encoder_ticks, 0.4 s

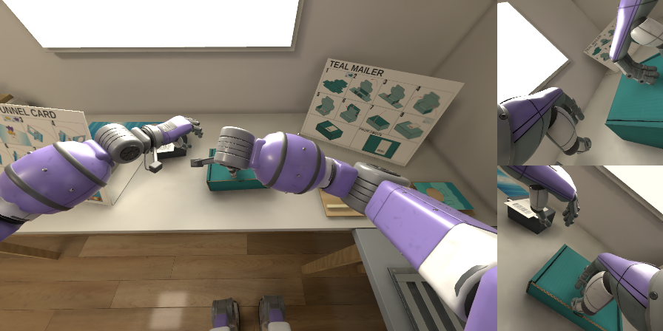R joints 73 19 -70 111 22 -99 73, 455 21 892, -7 0 -100, 100 -1 -7, 15, tips 16 31 124, 21 63 125, 4 57 125, -12 58 122. L joints 63 55 -54 106 51 -27 1, 568 156 926, 43 -15 -89, -63 66 -41, 35, tips 15 -22 124, 21 -72 125, 4 -72 125, -12 -72 122. Torso joints 453. Base. Camera 150 -5 1330, 59 -4 -80, -7 -100 0
2875,2259,1252,3315,2295,920,2881,15,16,31,124,21,63,125,4,57,125,-12,58,122,2763,2678,1434,3249,2625,1738,2057,35,15,-22,124,21,-72,125,4,-72,125,-12,-72,122,453,0,0,2048

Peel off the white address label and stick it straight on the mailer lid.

2878,2259,1256,3320,2299,914,2880,2,15,38,124,21,57,125,4,51,125,-12,51,122,2456,2642,1719,3349,2248,1753,2327,35,15,-21,124,21,-72,125,4,-72,125,-12,-73,122,453,0,0,2048
